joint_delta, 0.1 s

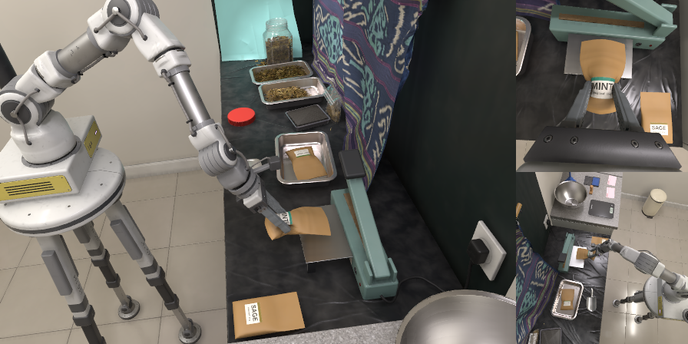R joints 3 57 -34 97 -83 -35 -102, 598 -234 117, 52 -1 -86, -1 -100 0, 39. Torso joints 332. Camera 545 -879 798, 1 78 -63, 99 -9 -10

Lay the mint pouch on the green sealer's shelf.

R494544517427504522539499
